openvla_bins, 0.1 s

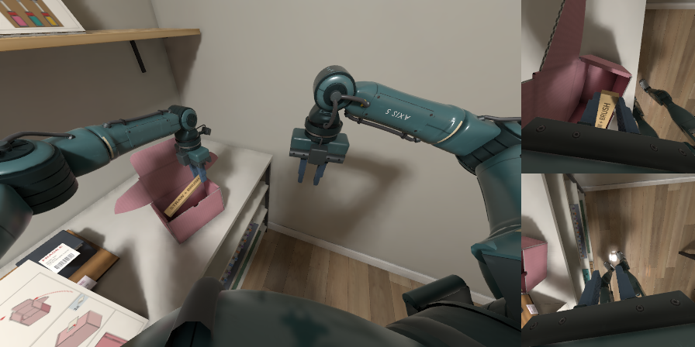R 120 12 433, -1 75 66, 97 16 -16, 27. L -211 9 603, 0 76 65, 81 37 -44, 29. Base. Head -15 41. Camera 1425, 0 -75 -66

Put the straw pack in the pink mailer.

128 128 128 128 128 128 63 129 138 136 128 128 128 18 128 128 128 128 128
